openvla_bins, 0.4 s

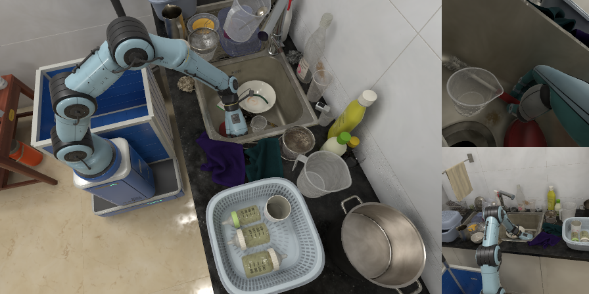R 102 -40 1123, 16 51 85, 18 83 -53, 15, tips 19 39 148, 25 72 149, 5 71 149, -15 70 145, -33 69 130. Camera 1028, -3 -41 -91

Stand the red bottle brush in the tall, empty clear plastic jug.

127 117 104 125 129 127 1 128 128 128 128 128 128 128 128 128 128 128 128 128 128 128
